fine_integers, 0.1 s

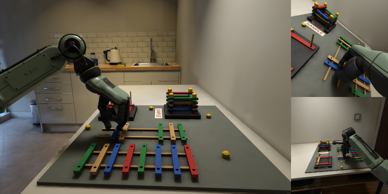R 512 180 43, -10 1 -100, 98 -15 -10, 6, tips 20 38 148, 21 74 150, 8 53 90, -13 48 80. Base. Camera 605 -366 284, 2 96 -26, 100 -3 -2
51210,18009,4322,-23217,-20028,1034,589,1954,3840,14829,2104,7399,14975,832,5279,8984,-1276,4807,7974,0,0,0

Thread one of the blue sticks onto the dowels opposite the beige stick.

50992,17985,4313,-23218,-20032,1025,685,1955,3771,14843,2098,7465,14990,830,5280,8996,-1378,4806,7972,-16,0,3
